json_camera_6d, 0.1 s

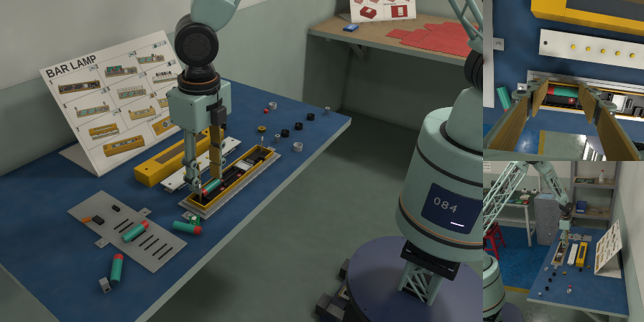R -89 38 946, 0 81 58, 60 -47 65, 64. Base. Camera 1408, 0 -82 -58
{"arm": {"position": [-0.089, 0.038, 0.946], "rotation": [-0.800, -0.348, 0.488, 0.600, -0.465, 0.651], "gripper": 0.064}, "base": [0.000, 0.000, 0.000]}

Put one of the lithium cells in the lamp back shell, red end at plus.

{"arm": {"position": [-0.089, 0.039, 0.946], "rotation": [-0.800, -0.348, 0.489, 0.600, -0.464, 0.652], "gripper": 0.079}, "base": [0.000, 0.000, 0.000]}
